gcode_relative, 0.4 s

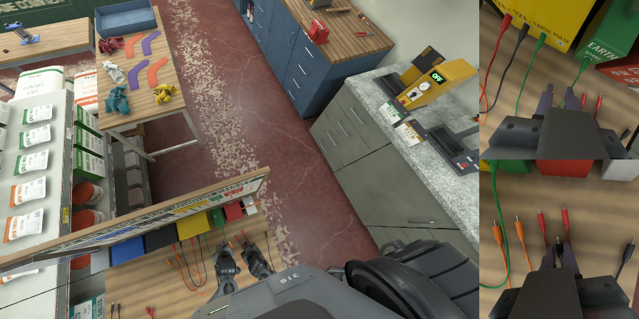R 79 -13 22, 34 10 -93, 28 -96 0, 19. L 132 114 86, 35 10 -93, 29 -96 0, 26. Base. Camera 213 -19 1061, 34 -12 -93, -33 -94 0

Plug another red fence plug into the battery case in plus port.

T1 G91 G1 X31.9 Y-2.2 Z47.8 A0.1 B0.1 C-1.8 S25.8
